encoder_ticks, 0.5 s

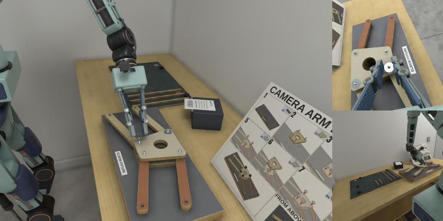R joints 9 40 -13 114 -72 35 -45, 447 -345 116, 0 -69 -73, -100 0 0, 22. Torso joints 439. Base. Camera 302 -897 541, 33 78 -53, 93 -36 5
2154,2497,1902,3340,1229,2443,1541,22,439,0,0,2048

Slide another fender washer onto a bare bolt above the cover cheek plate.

2157,2510,1897,3333,1223,2438,1549,19,439,0,0,2048
